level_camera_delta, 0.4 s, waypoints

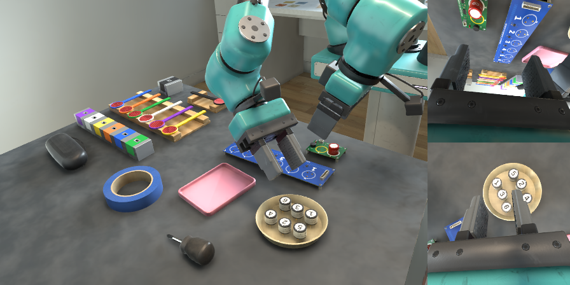R 76 343 469, 37 64 -67, -87 -1 -49, 36. L 175 322 568, -32 91 26, -64 -1 -77, 74. Camera 433, -6 52 85, 99 11 0

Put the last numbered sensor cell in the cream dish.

R499467537500500500514 L499500500500500501500
